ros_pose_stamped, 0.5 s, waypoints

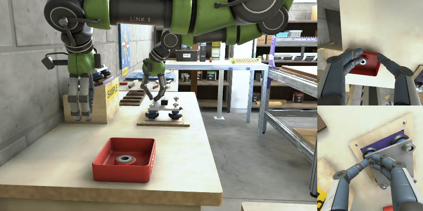R 584 -93 69, -1 0 -100, -100 1 1, 6, tips 0 -12 144, 12 12 146, -12 12 146. L 562 366 126, 0 0 -100, 38 -93 0, 32, tips 0 25 145, 12 -25 146, -12 -25 147. Base. Camera 176 871 291, 36 -90 -24, -93 -37 0
right_pose: {position: {x: 0.5836, y: -0.0932, z: 0.0687}, orientation: {x: 0.702, y: -0.712, z: -0.005, w: 0.002}}
right_gripper: {position: 0.0062}
right_thumb: {thumb_x: 0.0000, thumb_y: -0.0116, thumb_z: 0.1438}
right_index: {index_x: 0.0115, index_y: 0.0117, index_z: 0.1464}
right_middle: {middle_x: -0.0115, middle_y: 0.0117, middle_z: 0.1462}
left_pose: {position: {x: 0.5620, y: 0.3661, z: 0.1257}, orientation: {x: 0.982, y: 0.191, z: 0.000, w: 0.002}}
left_gripper: {position: 0.0324}
left_thumb: {thumb_x: 0.0000, thumb_y: 0.0248, thumb_z: 0.1449}
left_index: {index_x: 0.0115, index_y: -0.0245, index_z: 0.1465}
left_middle: {middle_x: -0.0115, middle_y: -0.0248, middle_z: 0.1465}
base: {forward: 0.0000, left: 0.0000, turn_left: 0.000}

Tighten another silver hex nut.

right_pose: {position: {x: 0.5829, y: -0.0962, z: 0.0694}, orientation: {x: 0.222, y: -0.975, z: -0.002, w: 0.001}}
right_gripper: {position: 0.0000}
right_thumb: {thumb_x: 0.0000, thumb_y: 0.0004, thumb_z: 0.1378}
right_index: {index_x: 0.0115, index_y: 0.0003, index_z: 0.1418}
right_middle: {middle_x: -0.0115, middle_y: 0.0001, middle_z: 0.1418}
left_pose: {position: {x: 0.5620, y: 0.3663, z: 0.1255}, orientation: {x: 0.982, y: 0.191, z: 0.000, w: 0.002}}
left_thumb: {thumb_x: 0.0000, thumb_y: 0.0249, thumb_z: 0.1449}
left_index: {index_x: 0.0115, index_y: -0.0250, index_z: 0.1464}
left_middle: {middle_x: -0.0115, middle_y: -0.0246, middle_z: 0.1465}
base: {forward: 0.0002, left: -0.0001, turn_left: 0.000}
